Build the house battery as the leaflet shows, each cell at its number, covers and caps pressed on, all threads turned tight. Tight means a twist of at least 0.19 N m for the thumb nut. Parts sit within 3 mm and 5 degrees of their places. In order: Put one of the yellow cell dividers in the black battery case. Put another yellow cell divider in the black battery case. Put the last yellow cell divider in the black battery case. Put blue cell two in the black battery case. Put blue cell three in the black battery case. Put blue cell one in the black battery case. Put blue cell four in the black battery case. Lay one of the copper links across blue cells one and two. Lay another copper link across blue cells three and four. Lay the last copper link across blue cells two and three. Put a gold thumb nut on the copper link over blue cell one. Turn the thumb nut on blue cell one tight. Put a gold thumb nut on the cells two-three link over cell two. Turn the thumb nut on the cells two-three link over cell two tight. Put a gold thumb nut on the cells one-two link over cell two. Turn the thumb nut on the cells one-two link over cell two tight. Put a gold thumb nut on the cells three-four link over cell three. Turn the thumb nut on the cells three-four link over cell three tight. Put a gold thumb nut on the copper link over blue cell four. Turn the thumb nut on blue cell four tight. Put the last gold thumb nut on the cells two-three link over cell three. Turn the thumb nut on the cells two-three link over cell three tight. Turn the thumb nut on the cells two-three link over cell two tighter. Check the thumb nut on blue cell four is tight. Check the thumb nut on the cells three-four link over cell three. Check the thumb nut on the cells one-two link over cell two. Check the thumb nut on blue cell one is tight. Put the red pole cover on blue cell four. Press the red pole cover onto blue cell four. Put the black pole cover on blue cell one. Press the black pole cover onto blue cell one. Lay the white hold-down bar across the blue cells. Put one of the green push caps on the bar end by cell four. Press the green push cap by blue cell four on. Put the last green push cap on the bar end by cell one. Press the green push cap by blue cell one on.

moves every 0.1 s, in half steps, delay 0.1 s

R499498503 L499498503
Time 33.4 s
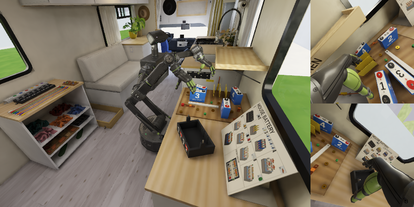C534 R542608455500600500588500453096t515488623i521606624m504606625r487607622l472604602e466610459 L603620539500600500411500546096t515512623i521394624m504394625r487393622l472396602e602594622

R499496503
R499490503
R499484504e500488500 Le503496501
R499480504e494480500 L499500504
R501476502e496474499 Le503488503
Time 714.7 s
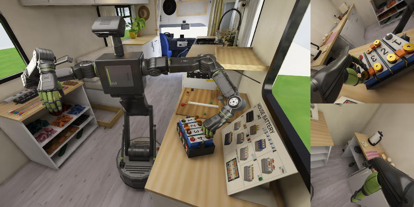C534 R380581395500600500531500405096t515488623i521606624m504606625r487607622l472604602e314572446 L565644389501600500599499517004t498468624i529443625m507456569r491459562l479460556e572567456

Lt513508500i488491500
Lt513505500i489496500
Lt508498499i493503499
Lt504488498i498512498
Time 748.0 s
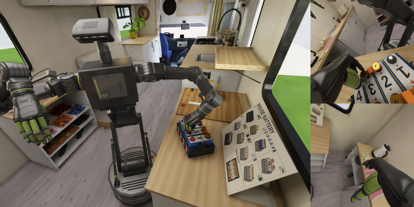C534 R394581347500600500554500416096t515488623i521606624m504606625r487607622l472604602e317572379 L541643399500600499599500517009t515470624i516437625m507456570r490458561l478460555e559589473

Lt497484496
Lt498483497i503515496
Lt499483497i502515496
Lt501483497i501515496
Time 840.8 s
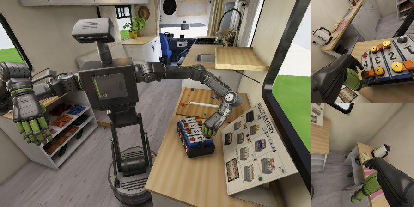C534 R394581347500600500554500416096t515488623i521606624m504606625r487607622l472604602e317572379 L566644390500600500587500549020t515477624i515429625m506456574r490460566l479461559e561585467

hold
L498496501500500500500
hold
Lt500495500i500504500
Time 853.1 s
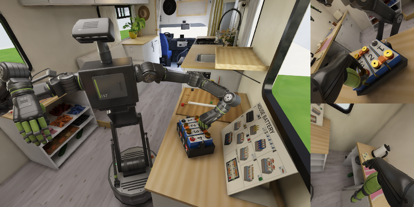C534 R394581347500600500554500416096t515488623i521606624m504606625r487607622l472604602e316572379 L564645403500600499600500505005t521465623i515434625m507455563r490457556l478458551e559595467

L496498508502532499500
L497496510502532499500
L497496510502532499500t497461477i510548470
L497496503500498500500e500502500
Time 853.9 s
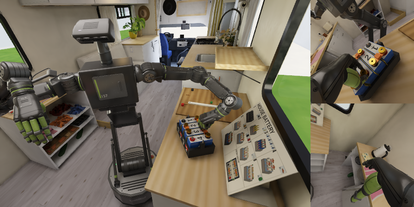C534 R394581347500600500554500416096t515488623i521606624m504606625r487607622l472604602e317572379 L564645403500600500599500483005t519465623i515434625m507455563r490457556l478458551e562586463

Lt498466482i509543476
Lt497485495i503520494
Lt500501500i500499500
Lt500502500i500497500
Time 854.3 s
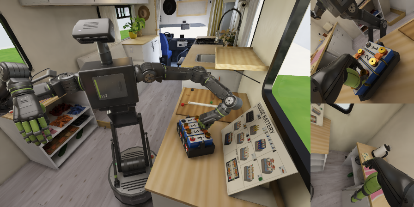C534 R394581347500600500554500416096t515488623i521606624m504606625r487607622l472604602e317572379 L564645402500600500599500483006t520466624i515434625m507455563r490457556l478458551e562586462

L499498503t500503499i500495500
Lt497509500i500493500m500501504r500501502l500502502
Lt496511500m500502507r500502506l501502503
Lt496507501i500500501m500501509l501502506
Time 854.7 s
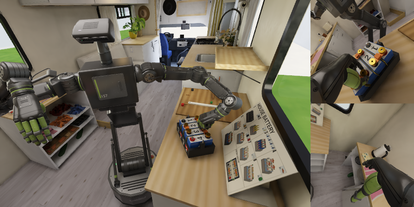C534 R394581347500600500554500416096t515488623i521606624m504606625r487607622l472604602e317572379 L564645403500600500599500483013t519470623i515429625m507456563r490458557l478459552e562586462

Li500503500
Lm500499504r500500502
Lr500500502l500500502
Lm500500502r500500502l500500502
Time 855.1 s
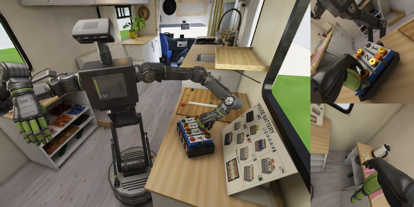C534 R394581347500600500554500416096t515488623i521606624m504606625r487607622l472604602e317572379 L564645403500600500598500483020t516478624i515429625m507456573r490459563l479461558e562585462

Lr500500502
L499490503r500500502
L497480503
L496468501
L496462501
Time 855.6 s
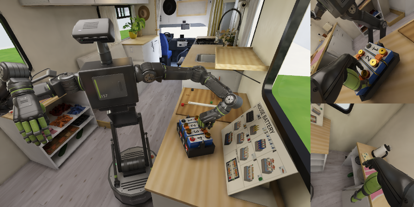C534 R394581347500600500554500416096t515488623i521606624m504606625r487607622l472604602e317572379 L564641403500600500599500483019t516478624i515429625m507457574r490460566l479461559e562585463

L499470503
hold
hold
hold
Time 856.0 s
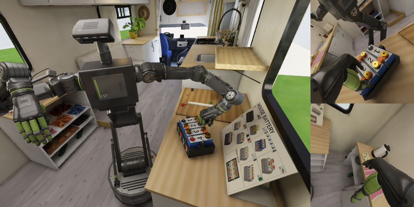C534 R394581347500600500554500416096t515488623i521606624m504606625r487607622l472604602e317572379 L564638403500600500599500483019t515478624i515429625m507457574r490460566l479461559e562584463

L494500502500486500500
L494502502500472500500
L495504504499466498500
L497502503499466498500e486532526
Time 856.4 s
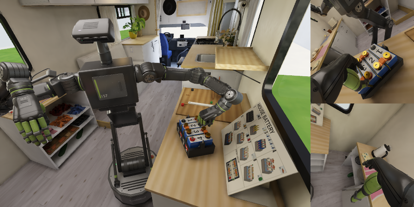C534 R394581347500600500554500416096t515488623i521606624m504606625r487607622l472604602e317572379 L563639403500600500600500500019t515478624i515429625m507457574r490460566l479461559e560592467

L498502501500466500500
L498502501500466500500
L498504501500466500500
L498506501500466500500
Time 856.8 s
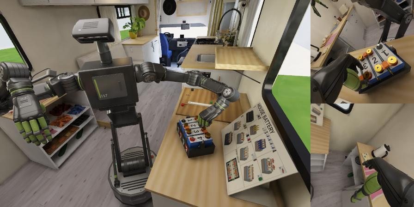C534 R394581347500600500554500416096t515488623i521606624m504606625r487607622l472604602e317572379 L563640403500600500597500526019t515478624i515429625m507457574r490460566l479461559e557598471

L498512501500466500500
L499518503500466500500
L497516503500466500500
L498512501499468498500
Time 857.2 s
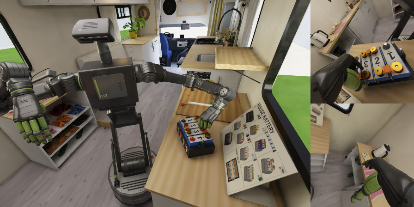C534 R394581347500600500554500416096t515488623i521606624m504606625r487607622l472604602e317572379 L563644403500600500587500550019t515478624i515429625m507457574r490460566l479461559e553604476

L498506501499480498500
hold
L498498501500500500500
L498498501
hold
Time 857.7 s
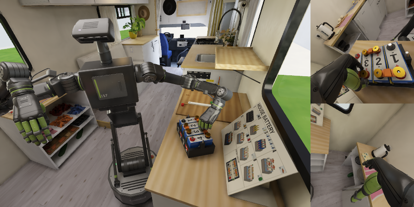C534 R394581347500600500554500416096t515488623i521606624m504606625r487607622l472604602e317572379 L563645403500600501582499557019t515478624i515429625m507457574r490460566l479461559e551606478

hold
Lt499496500i500504500
hold
Lt500496500i500504500
Lt500496500i500504500
Lt500496500i500504500
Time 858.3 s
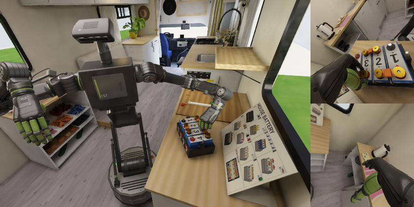C534 R394581347500600500554500416096t515488623i521606624m504606625r487607622l472604602e317572379 L563645403500600500582499557012t515472624i515434625m507457574r490460566l479461559e551606478

Li500504500
Lt500499500i500501500
Lt502482494i503518494m500500499r500500499l500500499
Lt504464484i507535483m500500497r500500497l500500497
Lt507454474i510544472l501500497
Lt506456475m500500497r500500497
Lt505455474i510544472m500500497r500500497l501499498
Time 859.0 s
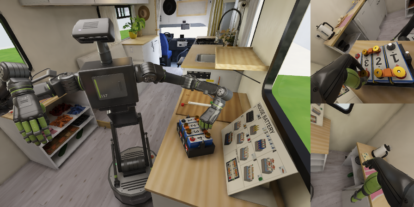C534 R394581347500600500554500416096t515488623i521606624m504606625r487607622l472604602e317572379 L563645403500600500582499557007t517468624i515437625m507457571r490460563l479461557e551606478

Lt504456475m500500497l501499498
Lm500500497r500500497l500500498
Lm500500497l500500498
L496496501500508500500m500500497r500499497l500500498
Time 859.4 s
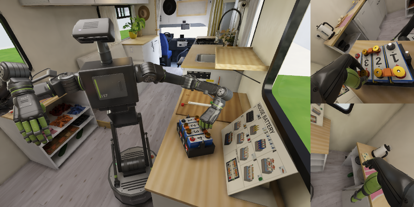C534 R394581347500600500554500416096t515488623i521606624m504606625r487607622l472604602e317572379 L564645403500600500582500557006t517468623i515436625m507457568r490460560l479460554e551606478

L496496501500520500500
L499496503500528500500t504457475m500500497r500499498l500499498
L499498503500532500500e519472482
L497498503502534499500
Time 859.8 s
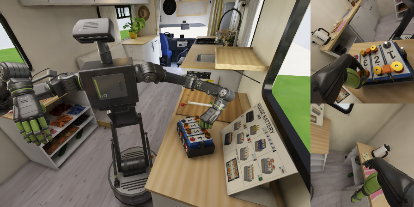C534 R394581347500600500554500416096t515488623i521606624m504606625r487607622l472604602e317572379 L564645403500600500591500542006t520466623i515435625m507457564r490459557l478459551e554603475

L495496504502534499500t500459476i510547471m499498499r499499499l500499499
L496496506500528500500
L496498506500520500500
L496498508502516499500
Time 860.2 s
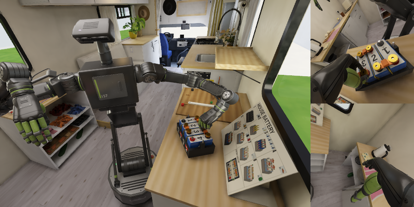C534 R394581347500600500554500416096t515488623i521606624m504606625r487607622l472604602e316572379 L564645402500600500597500524005t518465623i515435625m506455563r490458556l478458551e557599471

L495498510502514499500t501461477i511548470r500499500
L495496510502512499500
L495496510502512499500
L495498510503510501500
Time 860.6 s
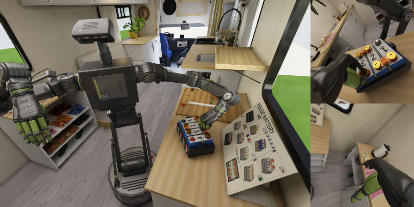C534 R394581347500600500554500416096t515488623i521606624m504606625r487607622l472604602e316572379 L564645402501600500599499517005t516464622i515435625m506455562r490457556l478458551e558597470

L498496505500498500500
L498496505
hold
Lt503463479
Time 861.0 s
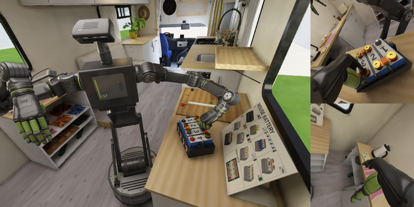C534 R394581347500600500554500416096t515488623i521606624m504606625r487607622l472604602e316572379 L564645402500600499598500519004t515464622i515435625m506455562r490457556l478458551e558597470

hold
L497496503500500500500
hold
L497496503
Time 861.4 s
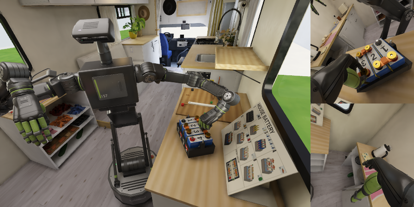C534 R394581347500600500554500416096t515488623i521606624m504606625r487607622l472604602e317572379 L564645402500600499598500519004t515464622i515435625m506455562r490457556l478458551e558597470

hold
L496496501500500500500
hold
L497496503
hold
Lt502470485i508540479
L496496506502502499500t500488496i503517495
L496496508502504499500t500501500i500499500
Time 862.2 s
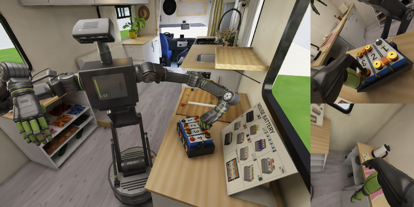C534 R394581347500600500554500416096t515488623i521606624m504606625r487607622l472604602e317572379 L564645402500600499598500520004t515464622i515436624m506455562r490457556l478458551e558597469

Lt500502500i500496500
Lt500503500i500495500
Lt500510500i500493500m500500503r500502504l500501501
Lt500512501i500493500m500501506r500501503l501502505
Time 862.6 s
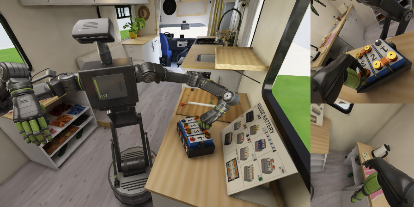C534 R394581347500600500554500416096t515488623i521606624m504606625r487607622l472604602e317572379 L564645402500600499598500518010t515468623i515431625m506455563r490457556l478458551e558597469

Lt500508501i500496500r500503504l500502504
Li500502500m500500506r500501505l501501506
Lm500500505
Lm500501505r500500504l501500504
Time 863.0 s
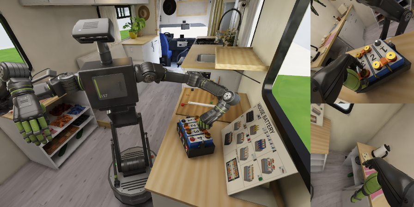C534 R394581347500600500554500416096t515488623i521606624m504606625r487607622l472604602e317572379 L564645402500600499598500518022t515478624i515427625m506456570r490460562l478461557e558597469

hold
L496496501r500500502
L496488501
L499478503
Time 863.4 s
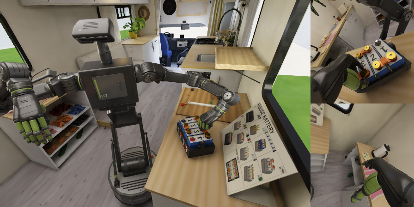C534 R394581347500600500554500416096t515488623i521606624m504606625r487607622l472604602e317572379 L564644402500600499598500518020t515478624i515428625m506457574r490460566l479461559e558597469

L499458503
L498442501
L496458501
L496482501
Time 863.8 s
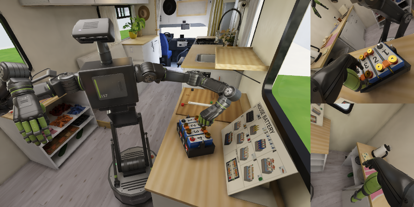C534 R394581347500600500554500416096t515488623i521606624m504606625r487607622l472604602e317572379 L564635402500600499598500518020t515478624i515428625m506457574r490460566l479461559e559595469

hold
hold
hold
hold
B497501500
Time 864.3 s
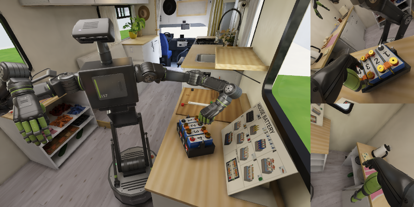C534 R394581347500600500554500416096t515488623i521606624m504606625r487607622l472604602e317572379 L564635402500600499598500518020t515478624i515428625m506457574r490460566l479461559e559595469

B487506500
B476512501
B471514501
B477511501
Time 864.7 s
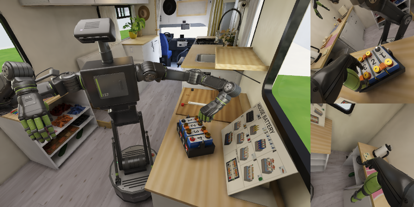C534 R396581356500600500555500416096t515488623i521606624m504606625r487607622l472604602e319572388 L566634411500600500598500518020t515478624i515428625m506457574r490460566l479461559e561596479

hold
L497498486
hold
hold
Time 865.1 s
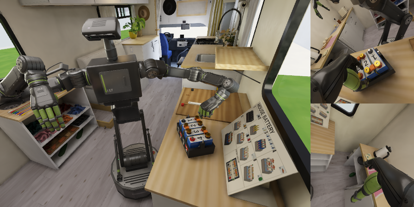C534 R397581358500600500555500416096t515488623i521606624m504606625r487607622l472604602e320572391 L567635414500600499598500518020t515478624i515428625m506457574r490460566l479461559e562594481

hold
hold
hold
hold
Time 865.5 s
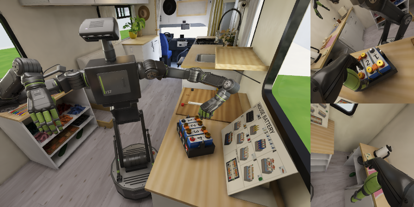C534 R397580359500600500555500416096t515488623i521606624m504606625r487607622l472604602e320572390 L567635415500600499598500518020t515478624i515428625m506457574r490460566l479461559e562595481

hold
hold
L472506504502502499500t500499500i500501500
L453514511502504499500t501491499i501509499m500500499r500500499l500500499e492512518
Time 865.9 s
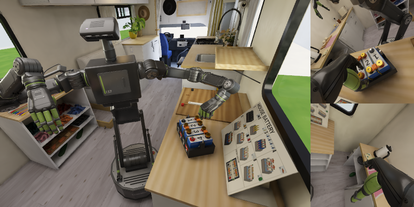C534 R397581358500600500555500416096t515488623i521606624m504606625r487607622l472604602e320572390 L567635414500600500598500518020t515478624i515428625m506457574r490460566l479461559e562595481

L464510511t501495500i501504500m500499500r501500500l500501500
Lt501487497i502512497m500500498r500500498l500500498
Lt499505501i499496501m500500501r500500501l500500501
hold
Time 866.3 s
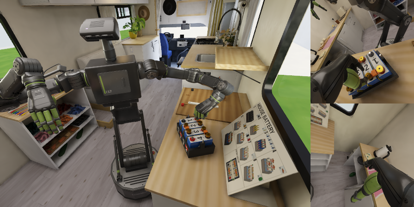C534 R397581359500600500555500416096t515488623i521606624m504606625r487607622l472604602e320572390 L561637415500600500599500517006t516468623i517437624m506457572r490460565l479461558e560597483

hold
hold
L499512503500484500500i500499500
L501526502500468500500
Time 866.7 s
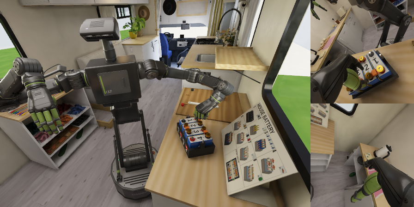C534 R397581359500600500555500416096t515488623i521606624m504606625r487607622l472604602e320572390 L561637415500600500598500518018t515477625i515430626m506457574r490460566l478461560e560597483

L501528502500462500500
L499522503500462500500
L499518503500460500500
L498512501500464500500e480520526
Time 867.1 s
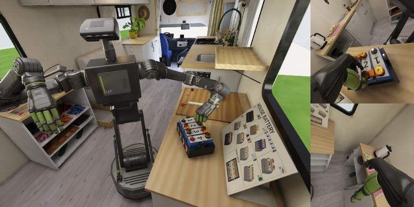C534 R397581359500600500555500416096t515488623i521606624m504606625r487607622l472604602e320572390 L561644416500600501587500548019t515477625i515430626m506457574r490460566l478461560e555606490

L498506501500478500500
hold
L498498501
hold
Lt501494500i500505500
hold
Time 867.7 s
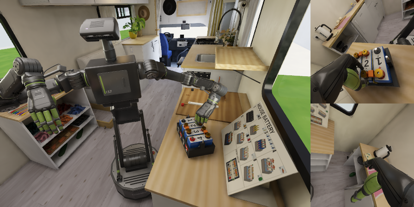C534 R397581359500600500555500416096t515488623i521606624m504606625r487607622l472604602e320572390 L561645416500600501582500557019t515477625i515430626m506457574r490460566l478461560e553607492

Lt501494500i500505500
Lt500495500i500506500
Lt499500500i500505500
Lt500499499i500502499
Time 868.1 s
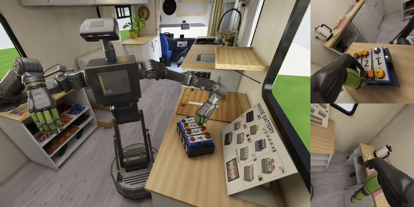C534 R397581359500600500555500416096t515488623i521606624m504606625r487607622l472604602e320572390 L561645416500600501582500557010t515471625i515435626m506457574r490460566l478461560e553607492

Lt502480493i503519493m500500499r500500498l500500498
Lt505462483i507535482m500500497r500500497l501500497
Lt507452473i510544472
Lt506454473m500500497r500500497l501499497
Lm500500497r500500497
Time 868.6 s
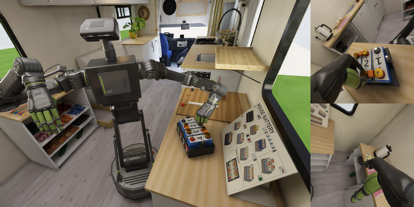C534 R397581359500600500555500416096t515488623i521606624m504606625r487607622l472604602e320572390 L562645416500600501582500557006t516468624i515437625m506457571r490460563l479460557e553607492

Lt505455474i510544472m500500497l500500498
Lm500500497r500500497l500500498
L496496499500502500500
L496496501500512500500t505456474i510545471m500500497r500499497l500499498
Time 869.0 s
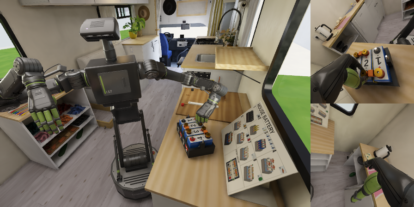C534 R397581359500600500555500416096t515488623i521606624m504606625r487607622l472604602e320572390 L562645416500600501583500556006t516467624i515436625m506456567r490460560l479460554e553607492

L498496501500524500500
L498496501500532500500m500500497r500499498l500499498
L499496503500532500500
L497496503500532500500t502458475i510547471m500499498r499499498l500499498
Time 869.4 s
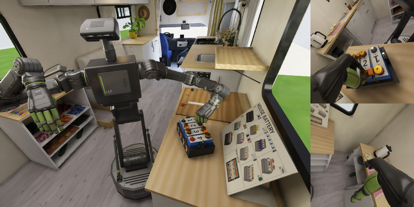C534 R397581359500600500555500416096t515488623i521606624m504606625r487607622l472604602e320572390 L562645416500600501591500541006t519466623i515435625m506456565r490459557l478459552e556605489

L495496504500530500500
L495496504500524500500t500459476i511548470m500499499r500499499
L495496504500516500500
L496496506502514499500
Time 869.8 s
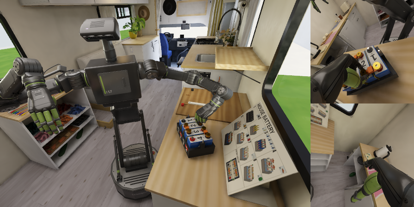C534 R397581359500600500555500416096t515488623i521606624m504606625r487607622l472604602e320572391 L562645415500600500597500523006t520465623i515434625m506455563r490458556l478458551e559601485

L496496506502512499500t498460477r499499500
L496496506500512500500
L496496506500510500500
L496496506502508499500
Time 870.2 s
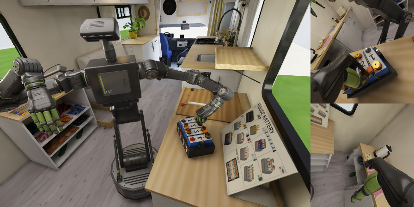C534 R397581359500600500555500416096t515488623i521606624m504606625r487607622l472604602e320572391 L562645415499600500599501515006t520465623i515434625m506455563r489457556l478458551e560599483

hold
hold
L497496503500500500500t497460477i510549469
hold
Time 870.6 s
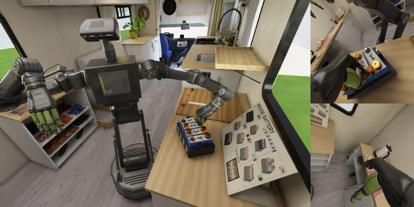C534 R397581359500600500555500416096t515488623i521606624m504606625r487607622l472604602e320572391 L562645415500600501599500515006t520465623i515434625m506455563r489457556l478458551e560599483

L497496503
hold
L498498501500500500500
Lt496461477i510550468
hold
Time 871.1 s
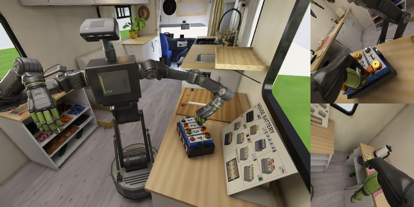C534 R397581359500600500555500416096t515488623i521606624m504606625r487607622l472604602e320572390 L562645415499600501599501515006t520465623i515434625m506455563r489457556l478458551e560599483

hold
Lt497462479i510548470
L495496504t496481492i505526490
L494496506501504497500t500501500i500500501
Lt500502500i500497500
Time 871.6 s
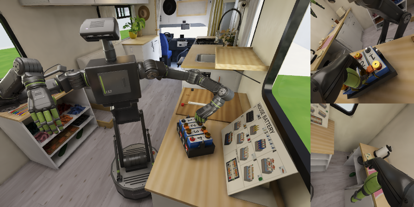C534 R397581359500600500555500416096t515488623i521606624m504606625r487607622l472604602e320572390 L562645415499600500599501516007t520467623i516434625m506455563r489457556l478458551e560599483

Lt500503500i499495500
L498498505500502500500t498509500i500493500m500501503r500501502l500501502
Lt496510500i500494500m500501507r500501504l500501503
Lt496507501i500499500m500502507l501502506
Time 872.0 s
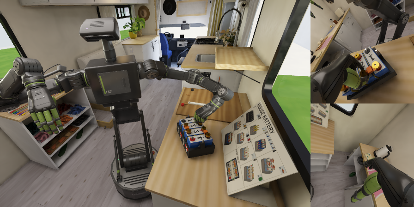C534 R397581359500600500555500416096t515488623i521606624m504606625r487607622l472604602e320572390 L562645416500600501599500514014t520471624i515429625m506455563r489458556l478458551e560599483

Li500502500m500500506r500501506l501501504
Li500503500m500500505
L498496501t499500500r500501505l500500502
hold
